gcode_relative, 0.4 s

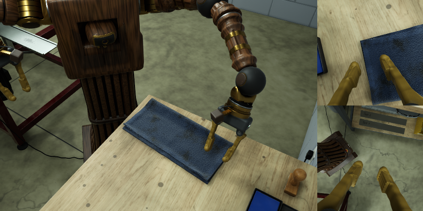R 418 -251 1056, 20 17 -97, 64 -77 0, 31. L 681 269 961, 31 -39 -87, -78 -63 0, 40. Camera 1077 12 1596, -68 15 -72, 22 97 0

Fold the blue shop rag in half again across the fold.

T2 G91 G1 X1.0 Y-0.2 Z-32.9
